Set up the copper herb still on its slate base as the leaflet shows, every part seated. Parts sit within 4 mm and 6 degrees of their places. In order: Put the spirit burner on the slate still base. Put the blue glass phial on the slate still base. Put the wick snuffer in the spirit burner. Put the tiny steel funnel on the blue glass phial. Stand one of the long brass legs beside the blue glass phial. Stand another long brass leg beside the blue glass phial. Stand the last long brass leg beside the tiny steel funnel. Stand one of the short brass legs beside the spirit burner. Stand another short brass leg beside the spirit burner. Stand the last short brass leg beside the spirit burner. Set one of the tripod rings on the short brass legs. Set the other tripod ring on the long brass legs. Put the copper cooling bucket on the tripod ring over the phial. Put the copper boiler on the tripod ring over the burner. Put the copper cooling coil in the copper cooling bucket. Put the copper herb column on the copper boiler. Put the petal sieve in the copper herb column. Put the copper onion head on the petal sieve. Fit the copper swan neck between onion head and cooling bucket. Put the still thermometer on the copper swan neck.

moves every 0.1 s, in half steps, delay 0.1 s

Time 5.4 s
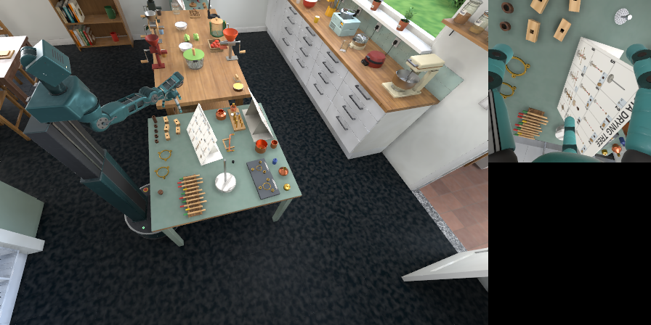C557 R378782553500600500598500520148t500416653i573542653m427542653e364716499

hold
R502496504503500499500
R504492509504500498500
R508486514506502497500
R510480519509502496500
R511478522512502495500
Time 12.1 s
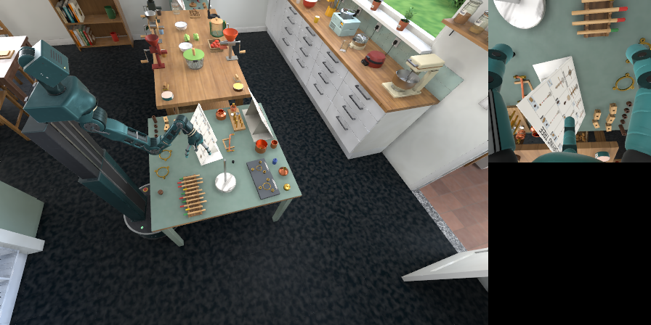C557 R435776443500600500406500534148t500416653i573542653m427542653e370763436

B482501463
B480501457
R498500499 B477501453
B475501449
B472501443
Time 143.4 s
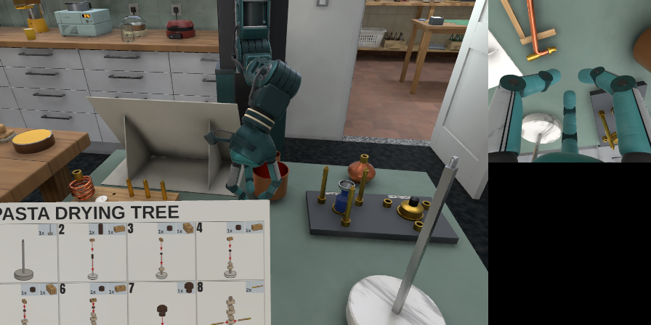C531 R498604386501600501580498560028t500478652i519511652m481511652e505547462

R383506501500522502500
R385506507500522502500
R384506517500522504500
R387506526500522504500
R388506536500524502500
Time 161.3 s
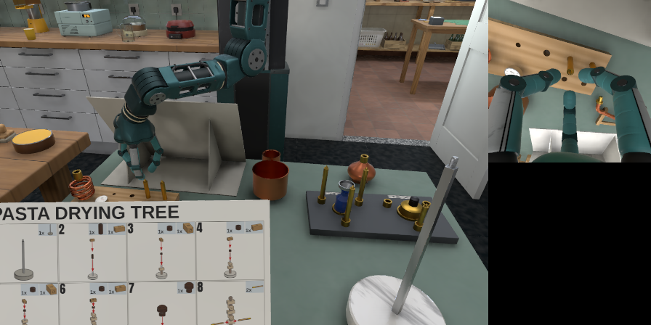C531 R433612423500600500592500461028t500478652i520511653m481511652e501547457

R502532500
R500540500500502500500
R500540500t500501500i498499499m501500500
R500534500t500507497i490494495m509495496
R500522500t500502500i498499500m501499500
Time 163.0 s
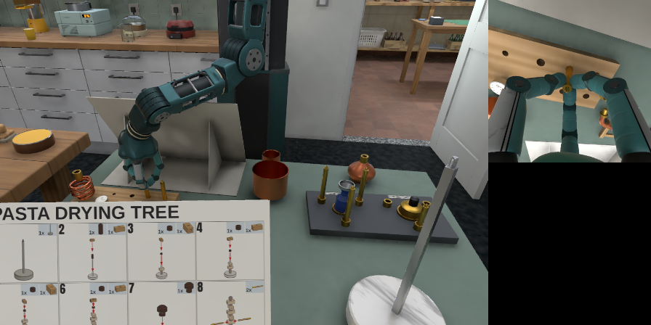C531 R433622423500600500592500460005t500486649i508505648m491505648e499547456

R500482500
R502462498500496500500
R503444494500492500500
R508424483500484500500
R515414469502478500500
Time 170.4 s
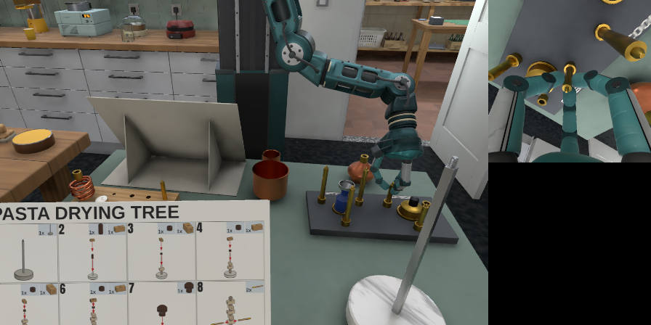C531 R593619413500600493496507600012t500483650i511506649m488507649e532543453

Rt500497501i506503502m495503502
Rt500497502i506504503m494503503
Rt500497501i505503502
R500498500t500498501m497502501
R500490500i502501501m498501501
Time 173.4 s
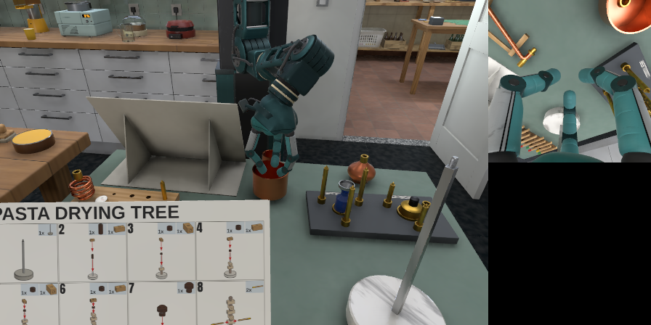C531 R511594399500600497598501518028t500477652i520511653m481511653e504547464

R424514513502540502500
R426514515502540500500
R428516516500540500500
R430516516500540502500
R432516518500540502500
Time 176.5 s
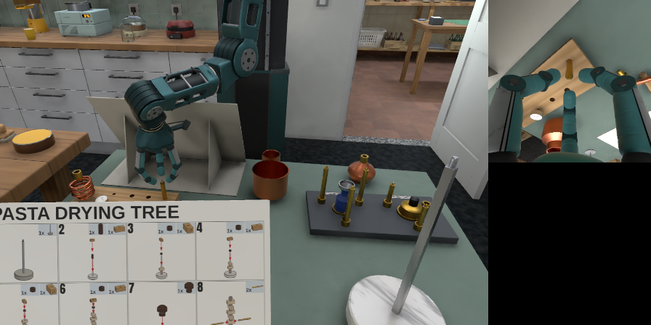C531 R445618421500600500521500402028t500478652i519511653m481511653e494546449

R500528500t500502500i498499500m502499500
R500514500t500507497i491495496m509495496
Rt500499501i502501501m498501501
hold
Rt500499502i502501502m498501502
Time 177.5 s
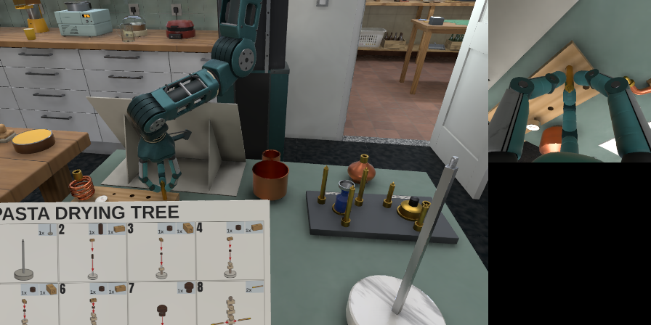C531 R445622421500600500521500402010t500488653i512507653m488507653e493545449

Rt500512493i485491490m515491490
Rt500520487i475486481m525486481
Rt500521487i474485480m526485480
R500500500t500523486i472484478m528484478
Rt500523485i471484477m528484477
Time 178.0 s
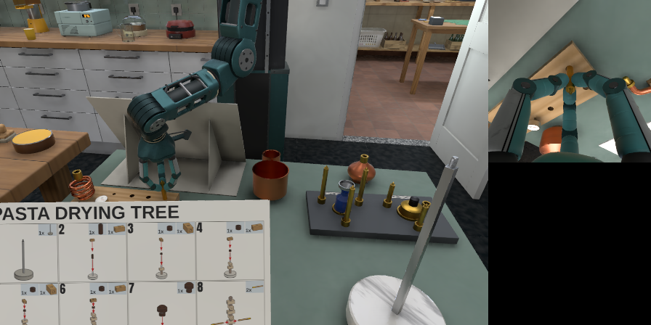C531 R445622421500600500521500402006t500490651i510506651m490506651e493545449

Rm529484477
hold
hold
R500492500
R500482498
R502468496500496500500
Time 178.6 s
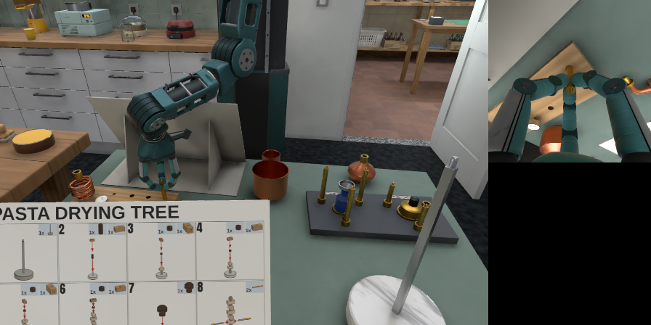C531 R445620421500600500521500402005t500490651i510506651m490506651e494545449

R505458490500490500500
R506448478500482500500
R509444467500472500500
R512442459500464500500
R514442455500460500500
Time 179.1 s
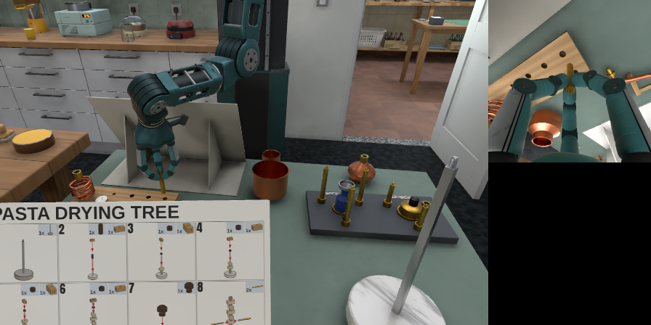C531 R447606414499600500543500409005t500490651i510506651m490506651e496546450

R512442453500460500500
R512442453500460500500
R512442453500460500500
R512442455500458500500
R514442455500458500500
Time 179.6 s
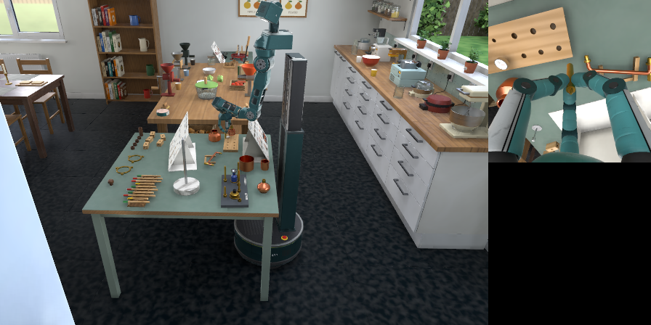C529 R468763842500600501438501422005t500490651i510506651m490506651e517716802

R455442479500460500500
R455442479498460500500
R457444482498460500500
R457442482500460502500
R455442481500460502500
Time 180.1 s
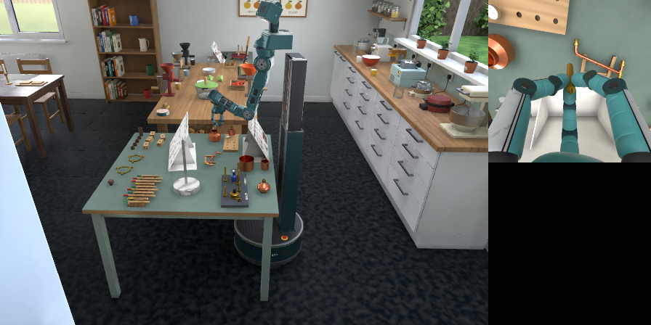C529 R457748837500600500469500405005t500490651i510506651m490506651e511714802

R455442479500460500500
R455442479500460500500
R455442479500460500500
R455442481500460500500
R457442482500458500500
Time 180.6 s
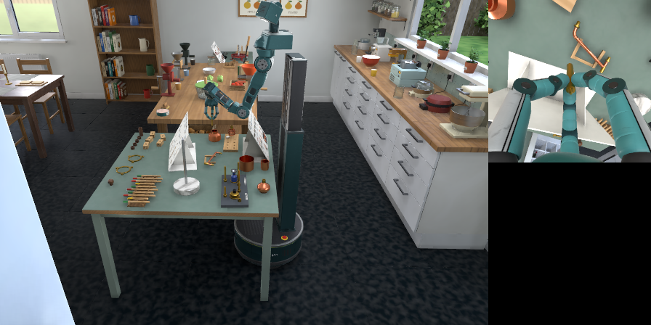C529 R444732832500600501509501400005t500490651i510506651m490506651e501711802

R457442482498458500500
R457442480498460502500
R455442479500460502500
R457442480500460500500
R455440481500460500500
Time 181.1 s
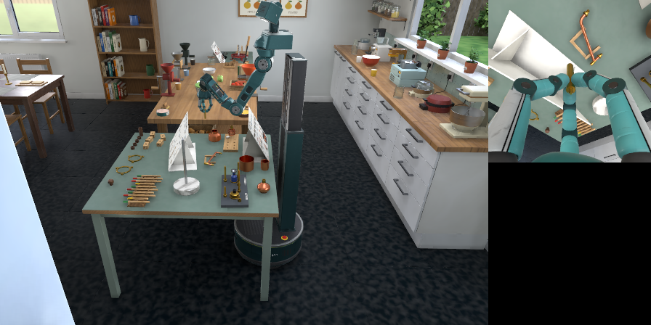C529 R434719827500600500540500408005t500490651i510506651m490506651e490705803

R455442481500460500500
R457442480500460500500
R459444480500462500500
R461448483500464502500
R470460487500472502500
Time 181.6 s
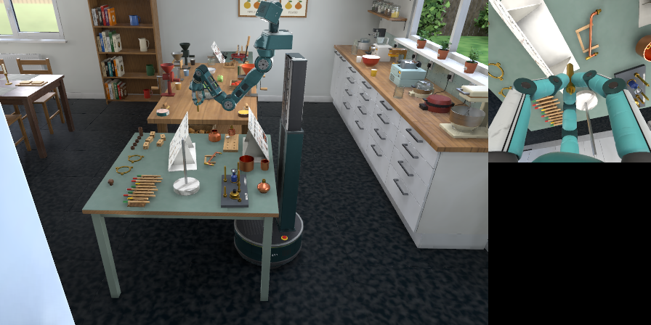C529 R423703822500600500571500429005t500490651i510506651m490506651e478697803

R481474492498482502500
R491486496498490500500
hold
hold
Rt500522486i471484477m529484477
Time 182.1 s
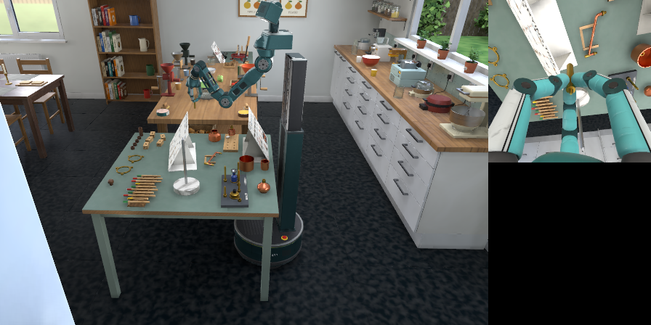C529 R421701822500600500575500434005t500490651i510506651m490506651e475694804

hold
B496500503
B488500509
Ri470484477m529485477 B477500517
Ri470484477m529485477 B468499525
Ri470484477m529485477 B460499532
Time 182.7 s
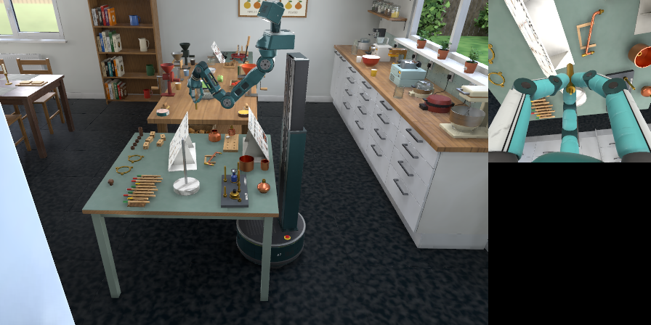C529 R427701817501600500578499437005t500490651i510506651m490506651e483694802

R509494498i471484476m529485477 B452498537
Ri471484476m529485477 B444498541
Ri470484476m529485477 B438498546
Ri470484476m529485477 B434497550
Ri470484476m529485477 B430497554
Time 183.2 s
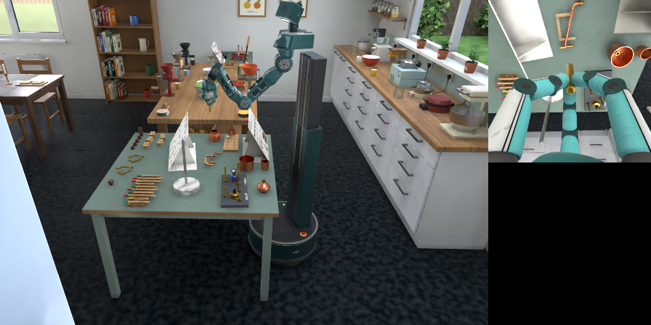C529 R457701801500600500588500452005t500490651i510506651m490506651e511694796

R504498501i470484476m530485477 B427496556
Ri470484476m530485476 B426496556
Ri470484476m530485476 B426496557
Ri470484476m530485477 B426496554
Ri470484476m530485477 B429496553
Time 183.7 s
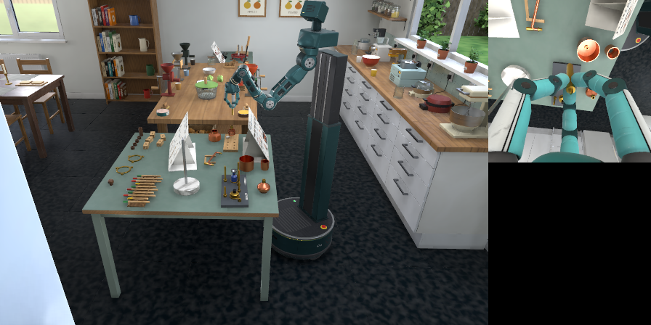C529 R496701790500600500595500470005t500490651i510506651m490506651e549694796

Ri470484476m530485477 B433497550
Ri470484476m530485476 B438497546
Ri470484476m530485476 B443497543
Ri470484476m530485477 B450498538
R496502499i470484476m530485477 B458498530
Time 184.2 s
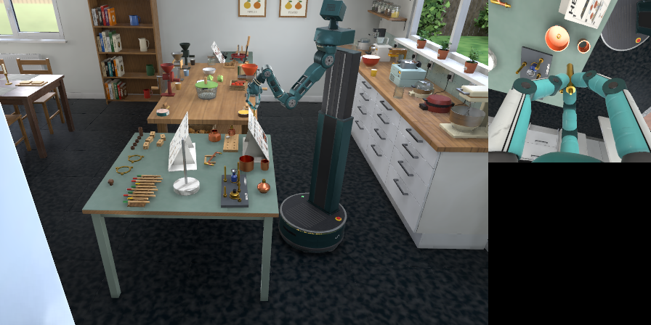C529 R527701788500600500599500485005t500490651i510506651m490506651e579694802

Ri470484476m530485477 B466499524
R494502499500500500500i470484476m530485476 B475499518
R494502499i470484476m530485476 B485499510
Ri470484476m530485476 B494499506
Ri470484476m530485477 B501499508
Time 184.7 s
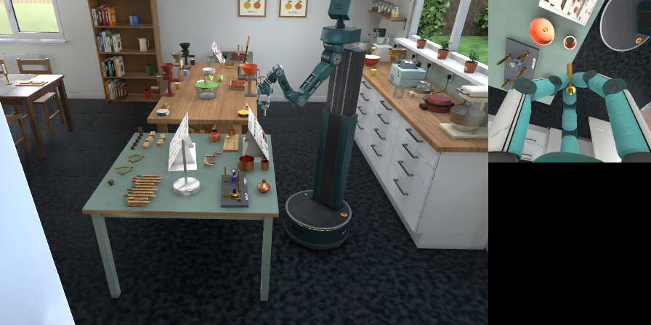C529 R536701789500600499599500490005t500490651i510506651m490506651e590695805

Ri470484476m530485477 B505500516
Ri470484476m530485476 B509500527
Rt500521486i470484476m530485476 B512500538
R503498497i470484476m530485477 B515500547
Ri470484476m530485477 B517500556
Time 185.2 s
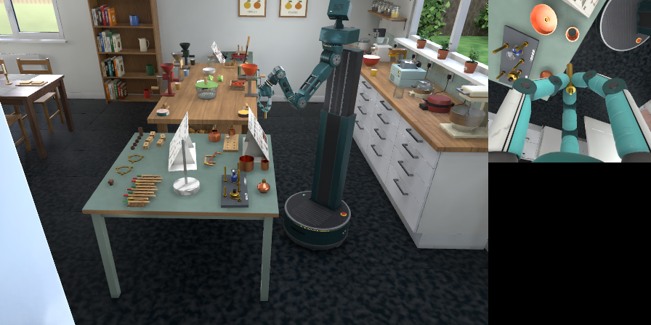C529 R538701774500600499600500499005t500490651i510506651m490506651e591695796

Ri470484476m530485477 B520501564
Ri470484476m530485477 B522501571
R500500498i470484476m530485477 B524501577
Rt500521487i470484476m530485477 B526502582
Ri470484476m530485477 B528502588
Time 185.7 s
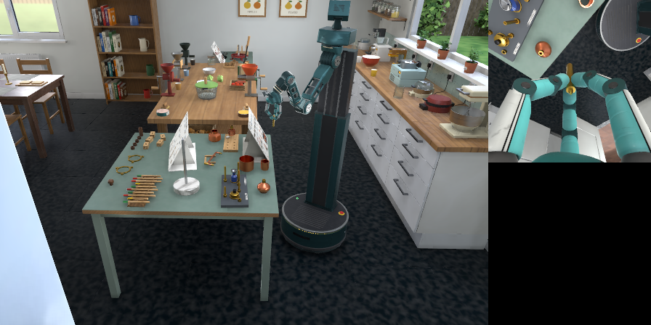C529 R553701735500600500597500526005t500490651i510506651m490506651e597695773

R502500498i470484476m530485477 B528502591
R503500497i470485476m530485477 B529503591
Ri470485476m530485477 B529503592
Ri470485476m530485477 B529503589
Ri470485476m530485477 B527503586
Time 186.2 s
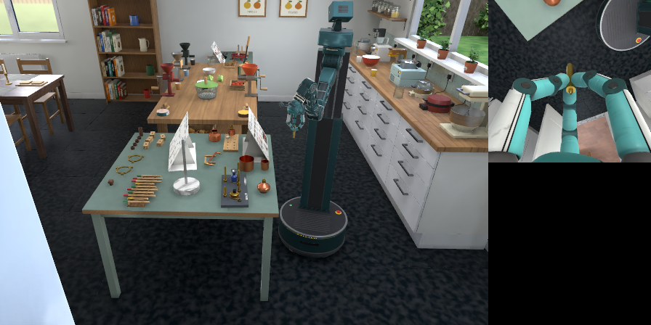C529 R580701700500600500586500551005t500490651i510506651m490506651e613695747

Ri470485476m530485477 B526503582
Ri470485476m530485477 B525502576
Ri470485476m530485477 B523502569
Ri470485476m530485477 B521502563
R498500502i470485476m530485477 B518502555
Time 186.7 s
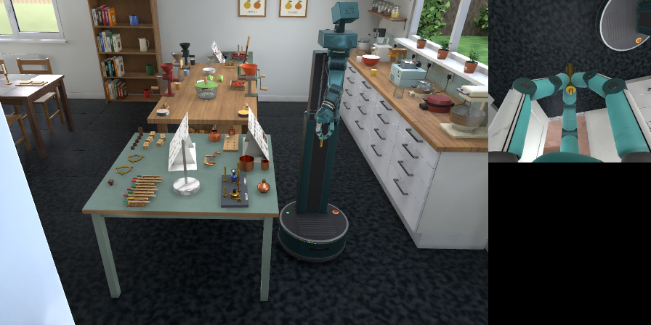C529 R612701676500600500569500572005t500490651i510506651m490506651e632694730

R497498503i470485476m530485477 B515501545
Ri470485476m530485477 B512501535
Ri470485476m530485477 B509501526
Ri470485476m530485477 B506501516
R496500501i470485476m530485477
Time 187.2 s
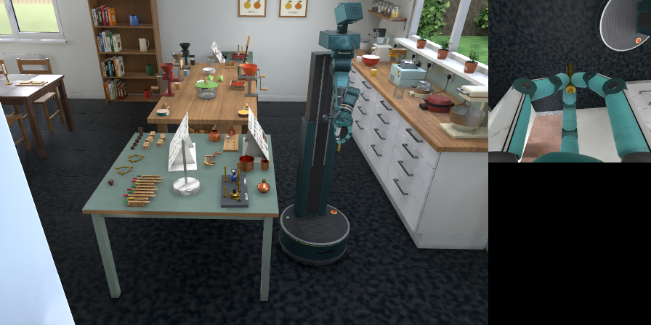C529 R629701668500600500560500580005t500490651i510506651m490506651e642695723

Ri470485476m530485477 B505501499
Ri470485476m530485477 B511501496
R500498500i470485476m530485477 B520501493
Ri470485476m530485477 B528500489
Ri470485476m530485477 B537500485
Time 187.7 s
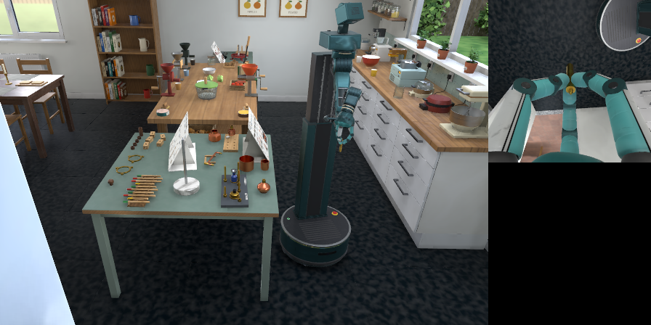C529 R628700662500600499561500579005t500490651i510506651m490506651e642695716

R502504492i470485476m530485477 B544500483
Ri470485476m530485477 B550500483
Ri470485476m530485477 B556499479
R498500500i470485476m530485477 B562499477
Ri470485476m530485477 B567499477
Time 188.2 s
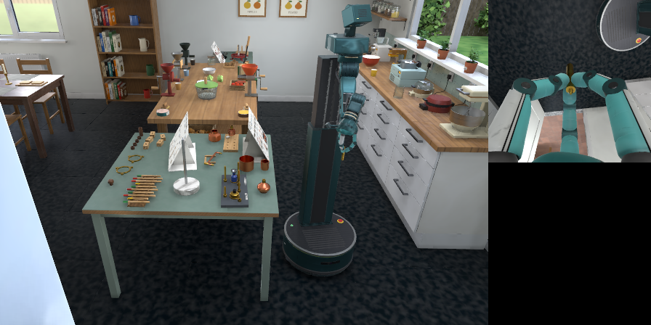C529 R624701634500600499566500575005t500490651i510506651m490506651e642695691

Ri470485476m530485477 B570499477
Ri470485476m530485477 B573498474
Ri470485476m530485477 B575498473
Ri470485476m530486477 B577498475
Ri470485476m530486477 B577498476
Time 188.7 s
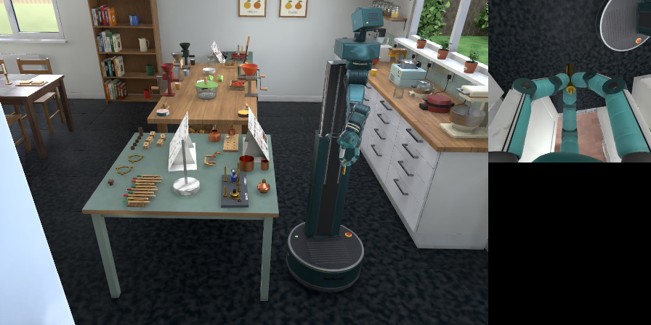C529 R617701601500600500571500570005t500490651i510506651m490506651e639695654

Ri470485476m530486477 B575498475
Ri470485476m530486477 B573498476
Ri470485476m530486477 B571498478
Ri469485475m530486476 B567498480
Ri469485475m530486476 B563498481
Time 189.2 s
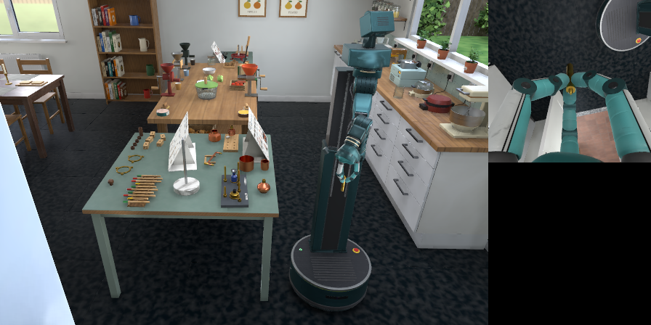C529 R606701564500600500577500563005t500490651i510506651m490506651e633695618

R502498502i469485475m530486476 B557498483
Ri469485476m530486477 B551498486
Ri469485475m530486476 B545499489
Ri469485475m530486476 B538499491
Ri469485475m530486476 B530499492
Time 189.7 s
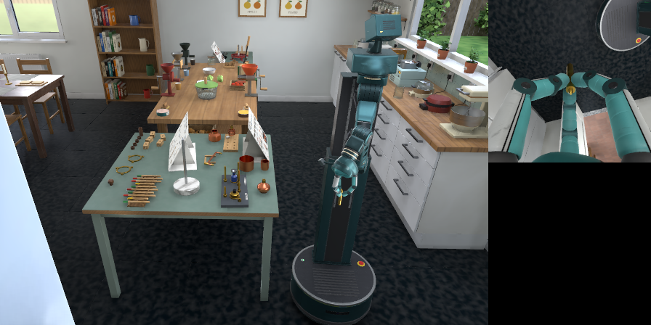C529 R598701543500600500581500559005t500490651i510506651m490506651e627695594

Ri469485475m530486476 B521499494
Ri469485475m530486476 B513499498
Ri469485475m530486476 B506499499
Ri469485475m530486476 B503499498
Ri469485475m530486476 B505499494
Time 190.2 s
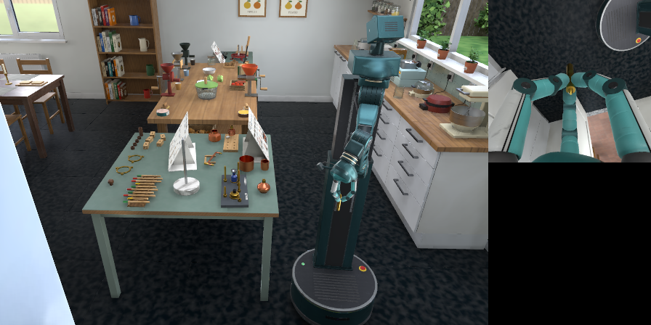C529 R596701539500600500581500559005t500490651i510506651m490506651e625695588

Ri469485475m530486476 B510499488
Ri469485475m530486476 B514499483
Ri469485475m530486476 B518499480
Ri469485475m530486476 B522499477
R498500500i469485475m530486476 B527499473
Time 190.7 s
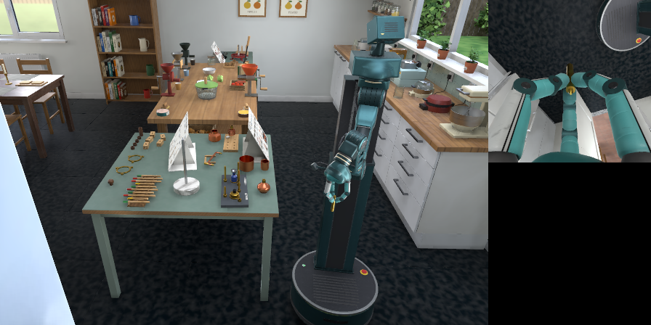C529 R586701534500600500585500552005t500490651i510506651m490506651e620695582

Ri469485475m530486476 B530499469
Ri469485475m530486476 B534499465
Ri469485475m530486476 B538498461
Ri469485475m530486476 B542498456
Ri469485475m530486476 B545498452
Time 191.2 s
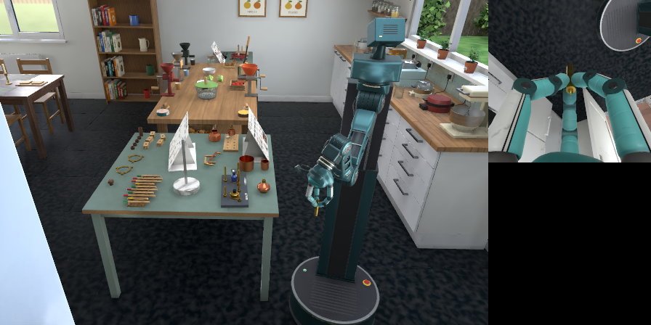C529 R567701527500600500591500541005t500490651i510506651m490506651e605695569

R498500500i469485475m530486476 B548498449
R498500502500502500500i469485475m530486476 B551497444
Ri469485475m530486476 B554497440
Ri469485475m530486476 B557496436
Ri469485475m530486476 B560496434
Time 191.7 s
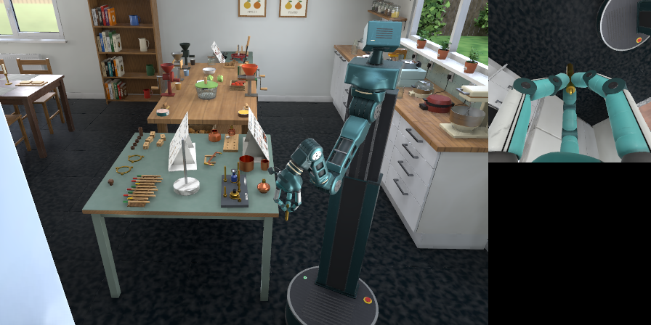C529 R536701521500600500598500521005t500490651i510506651m490506651e582695554

Ri469485475m530486476 B563496431
Ri469485475m530486476 B566495430
R498500502i469485475m530486476 B568495425
Ri469485475m530486476 B570495423
Ri469485475m530486476 B571495422
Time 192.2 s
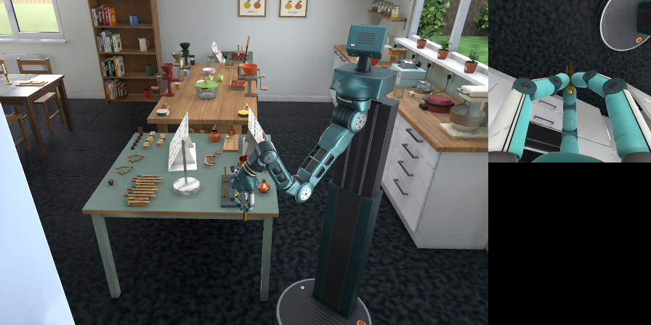C529 R495701522500600500600500494005t500490651i510506651m490506651e548695542

Ri469485475m530486476 B574494419
Ri469485475m530486476 B575494417
Ri469485475m530486476 B576494417
Ri469485475m530486476 B578494416
Ri469485475m530486476 B579493414
